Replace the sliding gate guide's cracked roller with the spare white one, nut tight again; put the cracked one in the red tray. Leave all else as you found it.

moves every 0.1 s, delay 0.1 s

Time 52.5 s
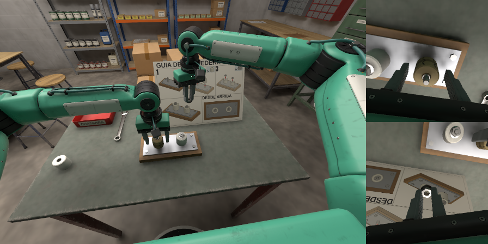C545 R507584367500600500412500453016e594534333 L475610333500600500401500486068e386552308

L500499499500500500460
L500499499500500500460
L500497499
L500487499
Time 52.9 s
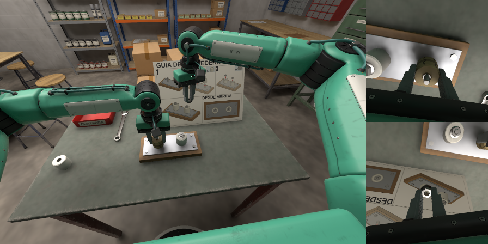C545 R507584367500600500412500453016e594534333 L475610333500600500401500486040e386552308

L500475499
L500464499
L499460500
L494465503e498482496
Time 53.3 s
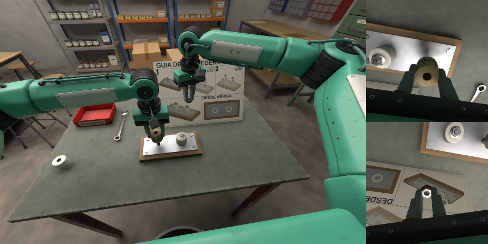C545 R507584367500600500412500453016e594534333 L475598333500600500401500486040e386548308

L485475507e491487492
L471488515e481498487
L458500523e475505483
L451506527
